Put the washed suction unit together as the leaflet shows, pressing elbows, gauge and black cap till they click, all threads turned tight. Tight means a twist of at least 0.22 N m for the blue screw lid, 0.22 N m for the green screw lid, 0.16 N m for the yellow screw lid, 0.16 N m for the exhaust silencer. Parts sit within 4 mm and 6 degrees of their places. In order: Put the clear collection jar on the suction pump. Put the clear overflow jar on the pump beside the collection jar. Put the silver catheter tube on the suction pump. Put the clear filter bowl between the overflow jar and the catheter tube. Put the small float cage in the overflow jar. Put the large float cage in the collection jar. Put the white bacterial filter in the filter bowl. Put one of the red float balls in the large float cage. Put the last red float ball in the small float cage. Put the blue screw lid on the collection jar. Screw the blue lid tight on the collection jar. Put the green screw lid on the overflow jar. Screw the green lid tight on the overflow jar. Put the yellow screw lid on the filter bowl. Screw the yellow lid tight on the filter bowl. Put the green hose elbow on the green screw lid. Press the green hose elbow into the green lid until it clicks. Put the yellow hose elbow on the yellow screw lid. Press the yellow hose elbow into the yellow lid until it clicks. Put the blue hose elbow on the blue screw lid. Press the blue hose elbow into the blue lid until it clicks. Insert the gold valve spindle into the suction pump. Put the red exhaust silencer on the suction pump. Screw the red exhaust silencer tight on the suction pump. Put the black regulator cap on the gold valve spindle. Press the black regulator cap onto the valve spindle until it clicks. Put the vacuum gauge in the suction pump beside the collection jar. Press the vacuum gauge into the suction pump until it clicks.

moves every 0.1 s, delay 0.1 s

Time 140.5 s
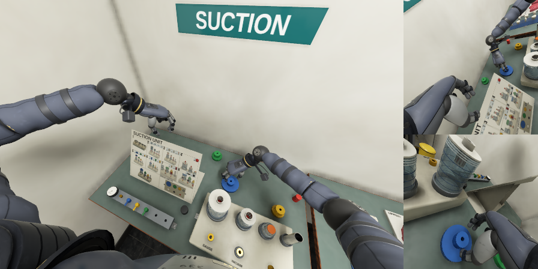C547 R544673335500600500401500489053t515513624i524581626m506581625r490540566l479539560e600603273 L463595349500600500412500452033t515478625i524429625m507429626r490459565l479461560e377548292

hold
R500501500
R499507499
R498514499
R499518499
R499519499
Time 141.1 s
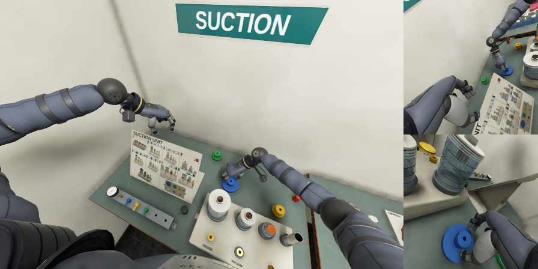C547 R543676334500600500401500489053t515513624i524581626m506581625r490540566l479539560e598604273 L463595349500600500412500452033t515478625i524429625m507429626r490459565l479461560e377548292

R500517500
R500513500
R500507500
Re501498502
hold
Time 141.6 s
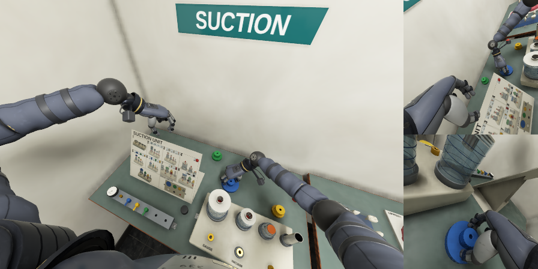C547 R543684334500600500401500489053t515513624i524581626m506581625r490540566l479539560e594607273 L463595349500600500412500452033t515478625i524429625m507429626r490459565l479461560e377548292

hold
R500500500t500506500i500496500m500496500
Rt500507500i500495500m500495500
Ri500495500m500495500
Rt500504500i500494500m500495500
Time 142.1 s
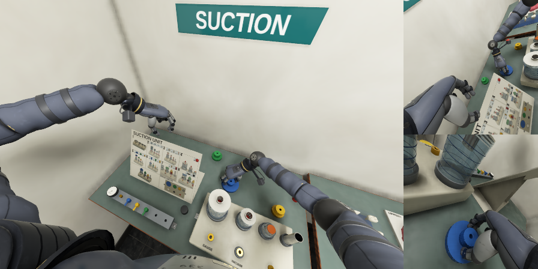C547 R543684334500600500401500489046t515517625i524578626m506578625r490540566l479539560e595606274 L463595349500600500412500452033t515478625i524429625m507429626r490459565l479461560e377548292

Rt500504500i500494500m500495500
Ri500494500m500495500
Rt500499500i500499500m500495500
Rt500504499i500497499m500498499
Rt501513497i499494498m500496498r500501498l500501498
Rt501520496i499491498m500494498r500500497l501500497
R500499500t501515497i499493499m500494498r500500497l501500497
